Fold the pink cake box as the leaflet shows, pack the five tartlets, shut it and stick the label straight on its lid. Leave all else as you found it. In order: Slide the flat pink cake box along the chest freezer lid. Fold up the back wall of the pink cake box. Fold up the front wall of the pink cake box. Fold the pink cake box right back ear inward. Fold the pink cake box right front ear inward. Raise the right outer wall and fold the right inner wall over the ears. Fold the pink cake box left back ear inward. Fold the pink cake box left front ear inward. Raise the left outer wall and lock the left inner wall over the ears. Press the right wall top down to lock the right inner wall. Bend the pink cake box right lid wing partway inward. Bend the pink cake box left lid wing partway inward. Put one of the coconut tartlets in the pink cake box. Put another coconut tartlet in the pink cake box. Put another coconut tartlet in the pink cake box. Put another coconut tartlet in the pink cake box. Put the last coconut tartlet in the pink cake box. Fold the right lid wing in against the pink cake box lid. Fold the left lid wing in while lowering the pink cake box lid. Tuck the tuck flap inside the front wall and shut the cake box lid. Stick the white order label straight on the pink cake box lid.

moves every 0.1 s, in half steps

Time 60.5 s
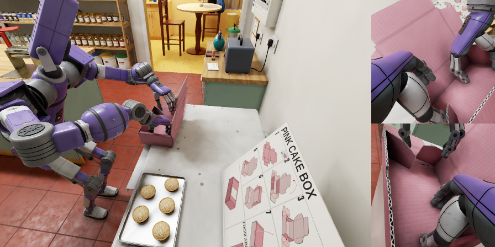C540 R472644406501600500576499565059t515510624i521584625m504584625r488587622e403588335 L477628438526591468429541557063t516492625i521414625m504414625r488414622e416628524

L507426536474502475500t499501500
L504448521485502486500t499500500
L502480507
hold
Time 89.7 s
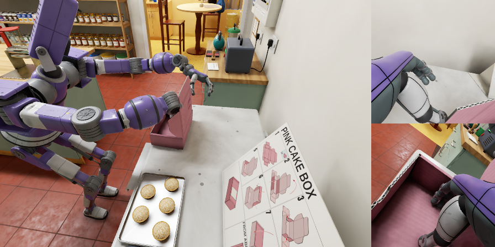C540 R490644424501600501524499597064t515507624i521586625m504586625r487586621e421598369 L520614449502558418400506502062t514491624i521414625m504414625r487414622e427608518

Rm501501501 L446498466498534499500
Rt499505500 L451496452499520502500t502504500
L459494451t503505500
Rt499506500 L478498470t504506500
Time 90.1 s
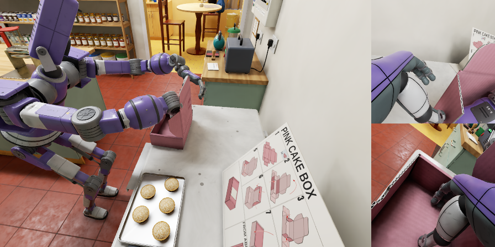C540 R490644424501600501524499597064t515507624i521586625m504586625r487586621e421598369 L507612441488557419402508520061t513490624i521414625m504414625r487414622e426610519

Rm500501501 L501504498500500500500t504505500
L523510533500500497500t504504500
R498520499502500501500 L534512561499498494500
R496490499502502501500 L535510582501494496500t502501501e491496518
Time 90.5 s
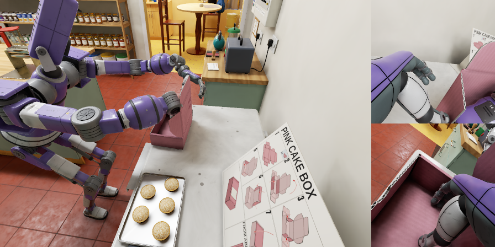C540 R490644424501600500524499597064t515507624i521586625m504586625r487586621e421598368 L509613446489558419403510520066t517495624i521414625m504414625r487414622e426611519

R490456500502504501500 L519504593507494498500t500500501e486486532
R483418499502508501500t500501500 L480496598520500497500t498498500e471480554
R471408492502514501500t500497500m500499499 L441494596528508496500t498497500e455478571
R447416474502530504500t500496500e466446420 L427494598534510496500
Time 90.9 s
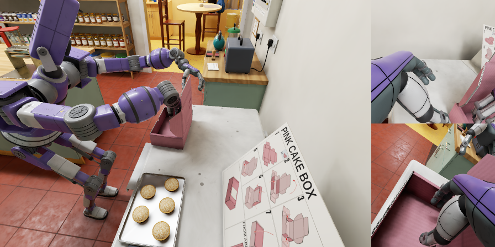C540 R487631424500600501530499595060t515511625i521586625m504587626r487586621e420591362 L506614466491567426403510521064t516494625i521414625m504414625r487414622e420607530

R425436453504544508500e444448389 L428496593535510497500t499499500
R417450428504554511500 L426496592535510497500
R423468413507554513500 L425500591534512498500
R435470397510554513500 L424492598535512497500e437468552
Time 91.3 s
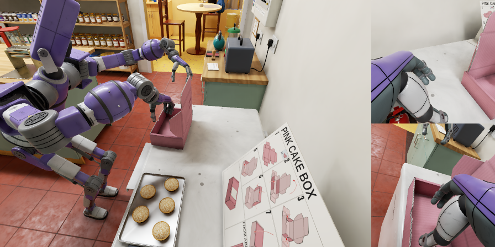C540 R471619410495600505561499579062t514508625i521586625m504586625r487586621e405582339 L491613486489583446405507530063t515493625i521414625m504414625r487414622e408603543

R444488386512552514500 L425498594535512497500
R457490379511548511500 L432498584532510497500
R473496381508542509500 L447502565526508500500
R506492384502528504500 L472500536514504501500
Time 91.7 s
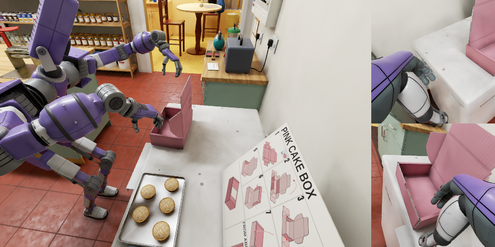C540 R461617386492598516585499553063t514508625i521586625m504586625r487586621e386583322 L477613505488593466407501537063t515493625i521414625m504414625r487414622e396598552

R534494387496516502500e475500486 L492500514
R549496401493508499500
R545498426492502497500
R525500461
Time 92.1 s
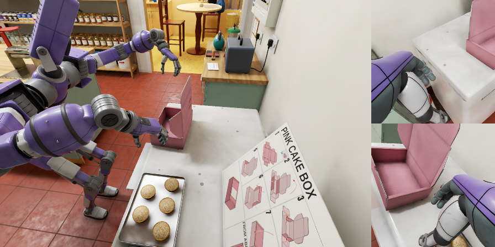C540 R468616367493599514589500546063t514508625i521586625m504586625r487586621e384583321 L476613506487594468407500538063t515493625i521414625m504414625r487414622e395598552

hold
R501500498
hold
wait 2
R499498502 L497500500
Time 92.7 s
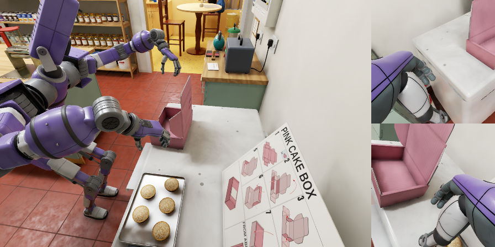C540 R470616364493599512589500546063t514508625i521586625m504586625r487586621e385583321 L476613506487594468407500538063t515493625i521414625m504414625r487414622e395598552

hold
L497500500
hold
hold
hold
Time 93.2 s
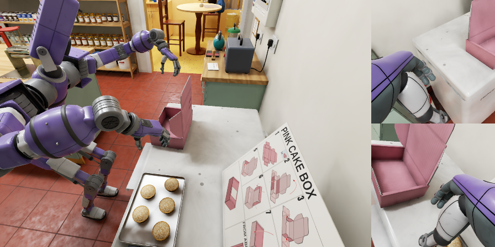C540 R470616364493599512589500546063t514508625i521586625m504586625r487586621e385583321 L475613506487594468407500538063t515493625i521414625m504414625r487414622e395598552

B500498500
B501493500
B503487500
B504480499
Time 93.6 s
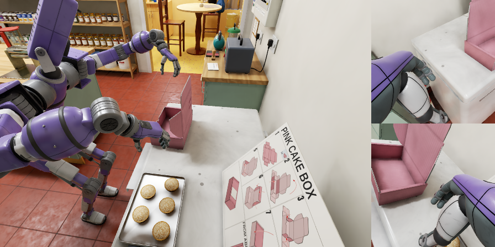C540 R470615362494599512589500546063t514508625i521586625m504586625r487586621e385583319 L475613504487594468407500538063t515493625i521414625m504414625r487414622e395598550

B505474499
B506469499
B507466499
B507465499
